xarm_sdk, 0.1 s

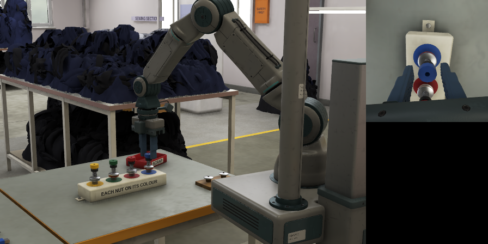R 522 249 923, 0 -1 -100, -95 -31 1, 38. Base. Camera -987 896 1373, 87 -45 -21, -46 -89 0
arm.set_servo_cartesian([521.6, 248.8, 923.2, 179.7, -0.3, -72.0])
arm.set_gripper_position(294)
base.move(0.0, 0.0, 0.0)

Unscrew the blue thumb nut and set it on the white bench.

arm.set_servo_cartesian([521.1, 249.2, 922.9, 179.7, -0.3, -101.3])
